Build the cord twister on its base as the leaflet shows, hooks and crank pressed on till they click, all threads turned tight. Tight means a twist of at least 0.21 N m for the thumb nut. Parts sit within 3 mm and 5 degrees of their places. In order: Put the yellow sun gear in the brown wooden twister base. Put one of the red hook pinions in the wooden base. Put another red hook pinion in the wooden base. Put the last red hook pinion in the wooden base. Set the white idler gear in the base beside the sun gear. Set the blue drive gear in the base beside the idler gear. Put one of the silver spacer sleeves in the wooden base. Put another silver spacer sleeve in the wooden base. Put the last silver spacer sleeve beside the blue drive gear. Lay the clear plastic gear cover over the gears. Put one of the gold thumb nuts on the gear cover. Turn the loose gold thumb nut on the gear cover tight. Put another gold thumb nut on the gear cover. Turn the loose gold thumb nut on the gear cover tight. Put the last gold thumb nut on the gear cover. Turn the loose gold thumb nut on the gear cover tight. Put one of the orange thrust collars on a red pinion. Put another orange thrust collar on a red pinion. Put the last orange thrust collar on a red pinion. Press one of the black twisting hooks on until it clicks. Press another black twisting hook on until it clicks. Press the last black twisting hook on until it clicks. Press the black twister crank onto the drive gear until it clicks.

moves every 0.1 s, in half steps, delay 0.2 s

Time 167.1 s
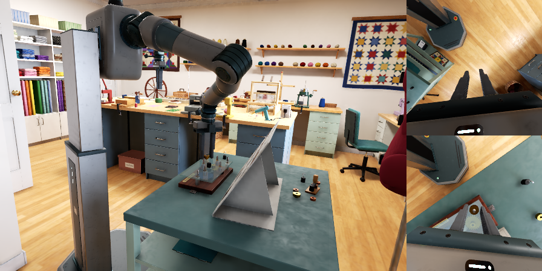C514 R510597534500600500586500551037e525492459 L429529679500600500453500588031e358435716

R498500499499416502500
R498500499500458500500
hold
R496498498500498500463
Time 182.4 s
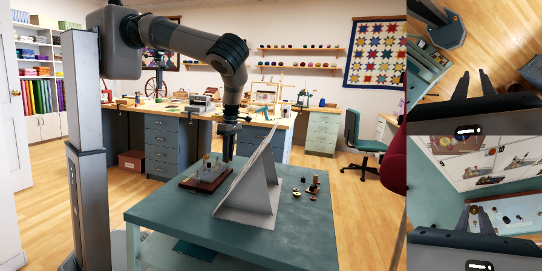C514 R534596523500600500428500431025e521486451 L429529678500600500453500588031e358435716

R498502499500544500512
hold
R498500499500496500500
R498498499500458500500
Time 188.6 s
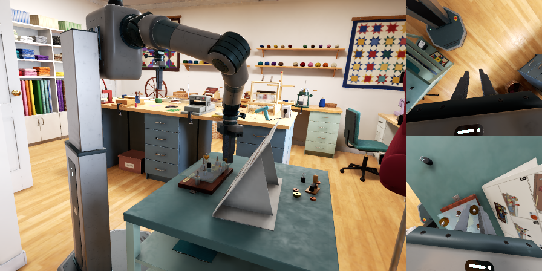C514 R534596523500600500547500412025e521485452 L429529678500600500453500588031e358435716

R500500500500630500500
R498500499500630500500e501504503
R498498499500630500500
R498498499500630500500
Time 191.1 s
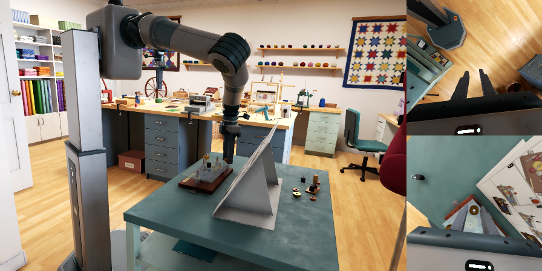C514 R534597523500600500540499408037e521485452 L429529678500600500453500588031e358435716

R498498499500372500500
R497498501500372500500
R498498499500372500500
R498498499500374500500
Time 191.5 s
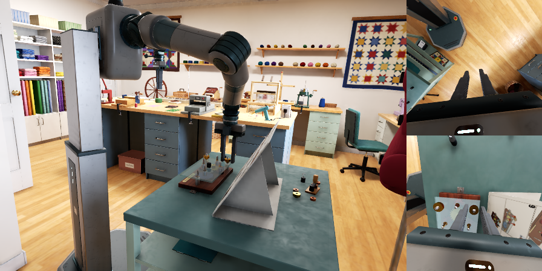C514 R534597523500600500593500463037e522484452 L429529678500600500453500588031e358435716

R496498498500374500500
R498498499500374500500
R498498499500372500500e508492506
R498498499500372500500
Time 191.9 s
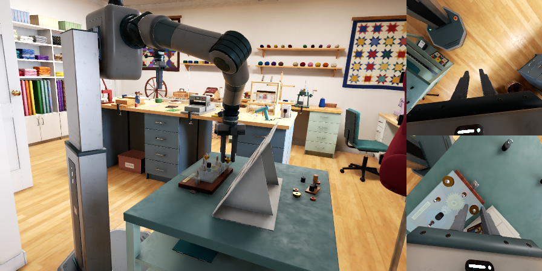C514 R534597523500600500592500539037e522484452 L429529678500600500453500588031e358435716

R497498501500372500500
R497498501500372500500
R497498501500372500500
R498498499500372500500
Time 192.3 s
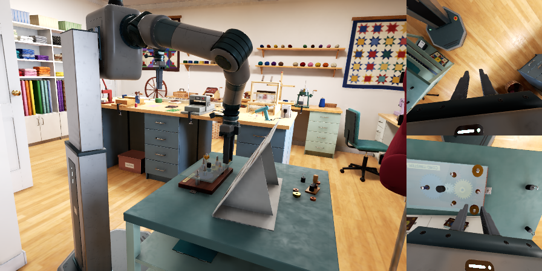C514 R534597523500600500537500593037e523482453 L429529678500600500453500588031e358435716

R498498499500374500500
R498498499500374500500
R498498499500380500500
R498498499500416500500
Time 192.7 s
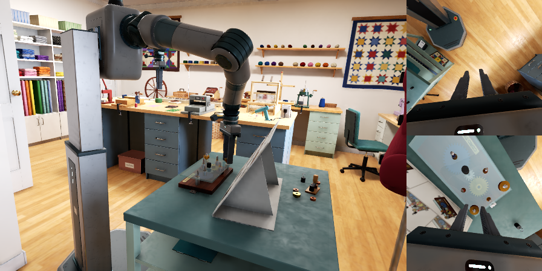C514 R534597523500600500460500592037e523482453 L429529678500600500453500588031e358435716

R498498499500458500500
hold
R498498499500498500463
hold
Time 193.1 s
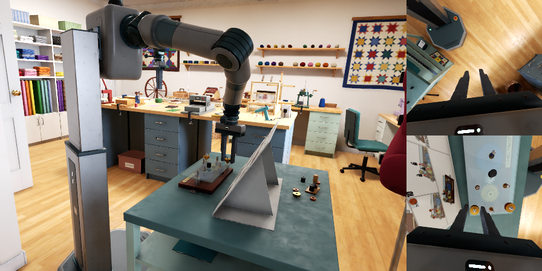C514 R534597523499600500418500557037e524482453 L429529678500600500453500588031e358435716

hold
R498498499
hold
hold
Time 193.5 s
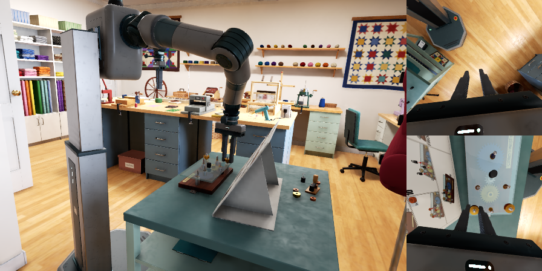C514 R534597524499600500417499556025e524482453 L429529678500600500453500588031e358435716

R498498499498542499500
R498498499498586499500
R498498499498616499500
R498498499498624499500e503502504
R498498499498626499500
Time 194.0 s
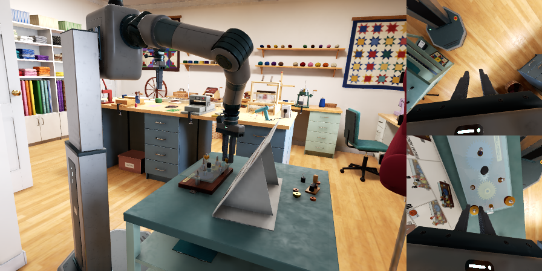C514 R534597523499600500439500579025e523482453 L429529678500600500453500588031e358435716

R498498499498626499500
R498498499500626500500
R498498499500626500500
R498498499500626500500
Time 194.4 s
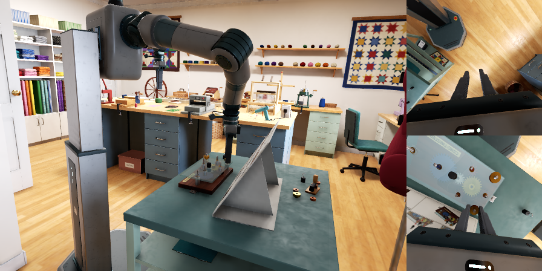C514 R534597523500600500511500599025e523482453 L429529678500600500453500588031e358435716

R498498499498626499500
R498498499500626500500
R498498499500626500500
R498498499500626500500
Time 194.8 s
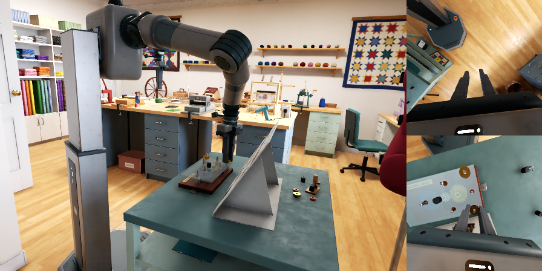C514 R534597523500600500577500563025e523483452 L429529678500600500453500588031e358435715

R498498499500626500500
R500498500500626500500e501504503
R500498500500626500500
R500498500500626500500
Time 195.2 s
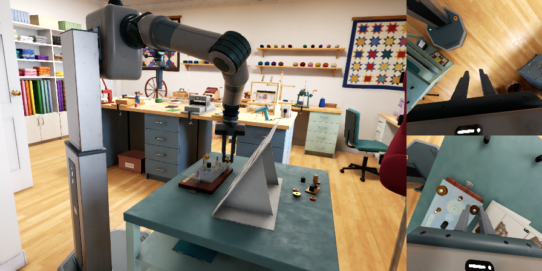C514 R534597523500600500600500491025e522484452 L429529678500600500453500588031e358435716

R500498500500626500500
R500498500500626500500
R500498500500626500500
R500498500500626500500
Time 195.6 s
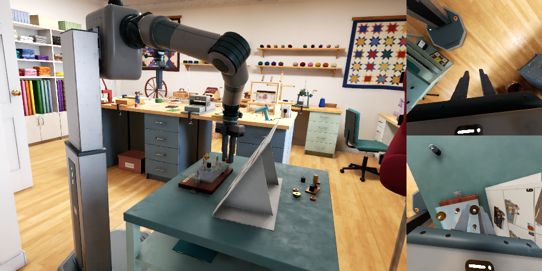C514 R534597523500600500565500424025e521485452 L429529678500600500453500588031e358435716

R500498500500626500500
R500498500500626500500e501504503
R500498500500626500500
R500498500500626500500
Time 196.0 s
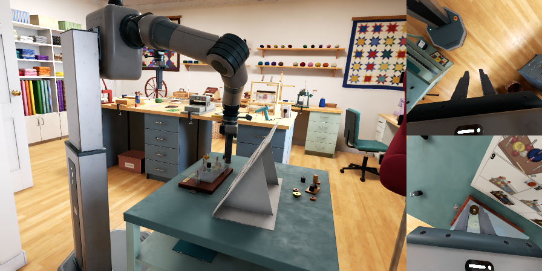C514 R534597523500600500493500400025e521486451 L429529678500600500453500588031e358435716

R500498500500626500500
R501498498500626500500
R499498497500618500500
R499498497500582500500
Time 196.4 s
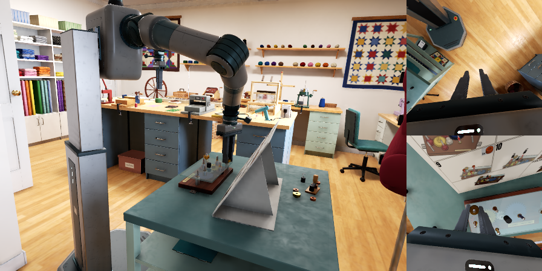C514 R534597524500600500425500434025e520487451 L429529678500600500453500588031e358435716

R499498497500542500512
hold
R498498499
hold
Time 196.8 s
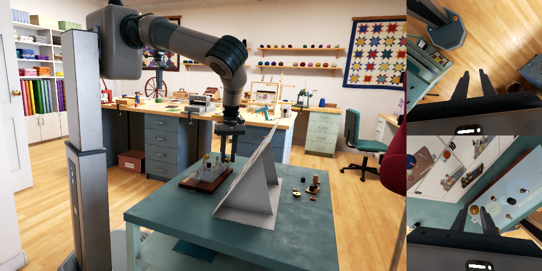C514 R534597523500600500404500474037e520487451 L429529679500600500453500588031e358435716

R497498501500492500500
R497498501500456500500
R497498501500414500500
R497498501500386500500
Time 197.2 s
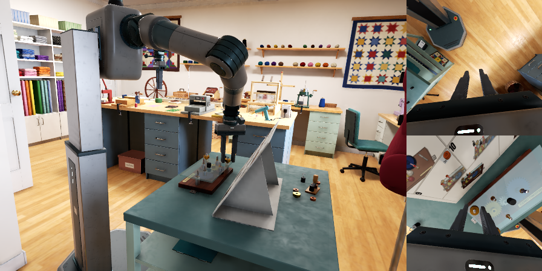C514 R534597523500600500404500471037e520487451 L429529678500600500453500588031e358435715

R498498499500376500500
R498498499500374500500e508492506
R496498498500372500500
R498498499501372498500
